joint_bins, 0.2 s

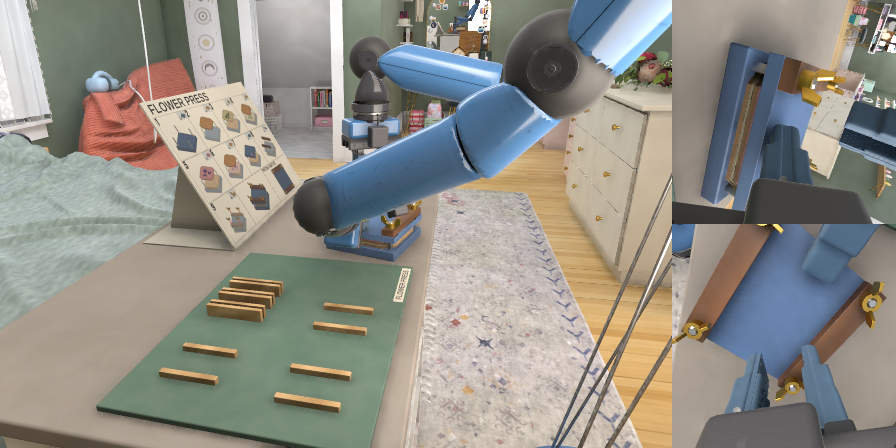R joints -4 14 89 0 -102 -119, 517 -187 104, 0 0 -100, 85 53 0, 30. L joints -15 28 35 72 -68 -21, 520 -105 59, -4 -90 -43, -2 -43 90, 0. Torso joints 752. Base. Camera 354 680 362, 24 -90 -36, -97 -25 -2

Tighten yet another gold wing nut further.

111 118 142 127 125 118 81 128 128 128 128 128 128 1 128 128 128 128
